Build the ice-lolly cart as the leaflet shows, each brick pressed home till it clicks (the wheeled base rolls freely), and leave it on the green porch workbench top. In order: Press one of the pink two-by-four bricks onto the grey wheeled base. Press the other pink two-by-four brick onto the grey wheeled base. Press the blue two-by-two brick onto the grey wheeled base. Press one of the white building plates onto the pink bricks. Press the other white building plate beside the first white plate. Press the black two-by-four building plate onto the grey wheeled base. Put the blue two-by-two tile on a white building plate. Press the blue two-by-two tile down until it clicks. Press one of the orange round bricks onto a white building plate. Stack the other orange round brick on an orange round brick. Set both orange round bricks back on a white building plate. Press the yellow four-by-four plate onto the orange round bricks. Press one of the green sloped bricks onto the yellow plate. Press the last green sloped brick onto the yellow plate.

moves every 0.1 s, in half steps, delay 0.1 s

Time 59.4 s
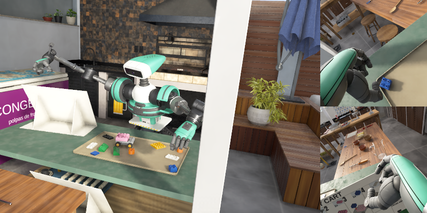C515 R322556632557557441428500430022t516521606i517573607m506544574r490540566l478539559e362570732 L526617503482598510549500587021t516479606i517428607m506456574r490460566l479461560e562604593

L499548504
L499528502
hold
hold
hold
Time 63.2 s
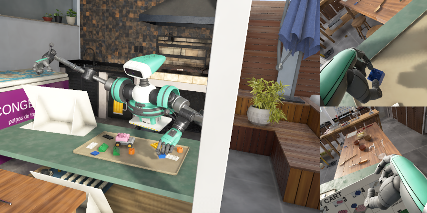C515 R322556632557557441428500430022t516521606i517573607m506544574r490540566l478539559e362570732 L508628524484598511558500581015t517475607i517433608m506455563r490458556l478458551e576604605

L411488603502516501500e515478511
L414488598502514501500e505490504
L422488592502514501500
L429488585502512501500
L436492575502512501500
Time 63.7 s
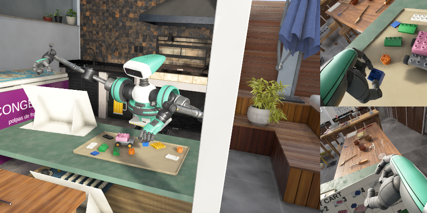C515 R322556632557557441428500430022t516521606i517573607m506544574r490540566l478539559e362569732 L487625548485598514568500574015t517475607i517433608m506455563r490458556l478458551e577603605

L443492565502510501500
L452496557502508501500
L461500548500506500500
L469508537500506500500
L480514525
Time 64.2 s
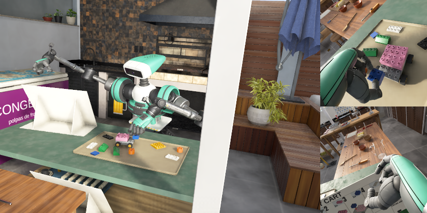C515 R322556632557557441428500430022t516521606i517573607m506544574r490540566l478539559e362569732 L474625563486598515573500569015t517475607i517433608m506455563r490458556l478458551e572608602

L489514512
L496508505
hold
hold
hold
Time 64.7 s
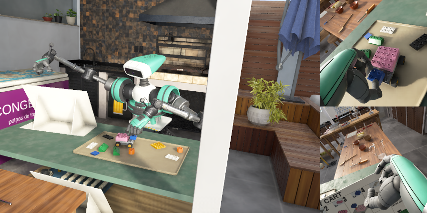C515 R322556632557557441428500430022t516521606i517573607m506544574r490540566l478539559e362569732 L472627566486598515574500568015t517475607i517433608m506455563r490458556l478458551e572609602

L498500499
L493500500500498500500
L490500500500496500500
L488498499500494500500
L490498500500494500500
L493500500
